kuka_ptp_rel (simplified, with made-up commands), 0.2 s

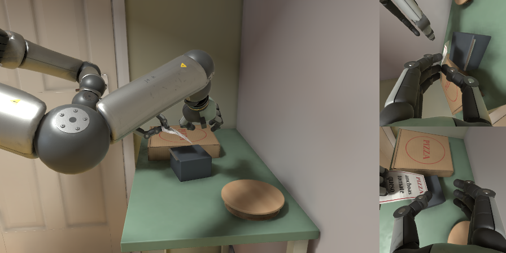R joints 65 18 -50 74 -65 -10 128, 690 65 188, 29 71 -64, 96 -16 25, 43, tips 0 -31 145, 23 30 146, 0 30 147, -23 30 147. L joints 64 41 -87 129 -34 -94 125, 570 116 173, 92 9 -38, -37 -5 -93, 0, tips 0 5 143, 23 -9 147, 0 -10 143, -23 -10 147. Torso joints 715. Base. Camera 462 -718 440, 22 93 -30, 97 -23 0

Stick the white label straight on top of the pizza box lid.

R: GRIP(43.6)
L: PTP_REL {A1 -0.19, A2 0.13, A3 0.29, A4 0.18, A5 0.21, A6 -0.03, A7 -0.42}
